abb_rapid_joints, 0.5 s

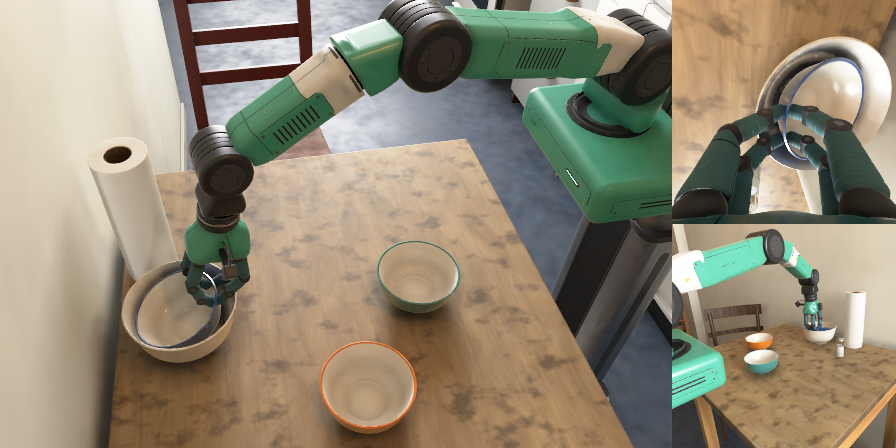R joints -11 69 50 0 51 0, 749 140 90, 17 4 -98, 97 19 18, 0, tips 19 -4 145, 18 9 146, -18 8 146, -18 -5 145. Torso joints 798. Camera 665 753 841, -12 -69 -72, -98 18 0
MoveAbsJ [-11.5,69.3,49.7,0.0,50.8,0.3], vmax, fine, tool0;
g_MoveTo 0.0;
Set_thumb [18.9,-4.5,144.6];
Set_index [18.4,9.0,146.0];
Set_middle [-18.4,8.4,145.9];
Set_ring [-18.4,-4.9,145.1];
Set_torso [798.4];

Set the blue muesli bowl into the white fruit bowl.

MoveAbsJ [-11.4,69.9,47.9,0.2,52.1,0.2], vmax, fine, tool0;
g_MoveTo 18.0;
Set_thumb [18.1,-18.6,145.4];
Set_index [18.4,21.7,146.4];
Set_middle [-18.4,21.1,146.3];
Set_ring [-18.4,-20.4,145.7];
